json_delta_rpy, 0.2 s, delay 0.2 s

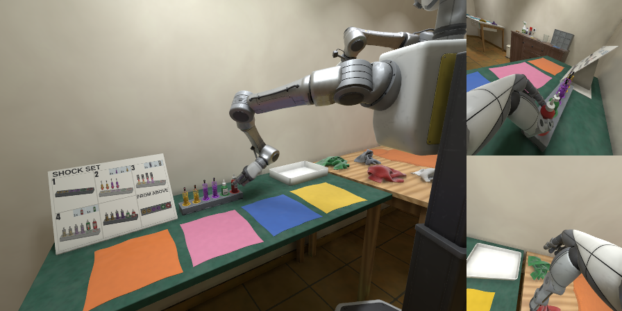R 561 31 498, 0 0 -100, 100 0 0, 104, tips 9 -10 133, 25 112 135, 7 113 135, -11 113 131. L 450 583 86, 25 73 -64, 95 -32 0, 15, tips 15 -28 134, 17 -69 136, 7 -48 68, -11 -47 61. Base. Camera -537 626 482, 97 -4 -25, -6 -100 -6

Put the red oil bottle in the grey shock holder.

{"left": {"position": {"x": -0.4, "y": -0.6, "z": -5.6}, "grip": 0.00}}
